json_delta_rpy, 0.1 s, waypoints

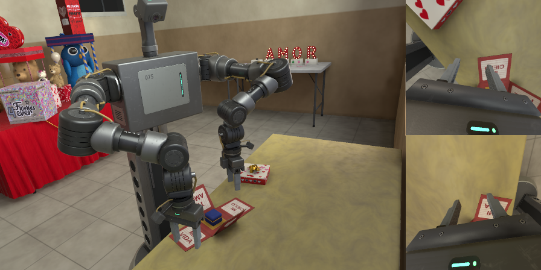R 553 -226 61, 1 0 -100, -91 -41 -1, 60. L 414 86 61, 0 0 -100, 94 -34 0, 60. Base. Camera 1143 -548 634, -77 54 -35, 60 79 -9

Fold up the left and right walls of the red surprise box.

{"right": {"position": {"x": -42.9, "y": -15.0, "z": -15.2}, "rotation": {"roll": -0.1, "pitch": 0.7, "yaw": -15.0}}, "left": {"position": {"x": 41.8, "y": 13.4, "z": -15.1}, "rotation": {"roll": 0.3, "pitch": -0.4, "yaw": 14.5}}}
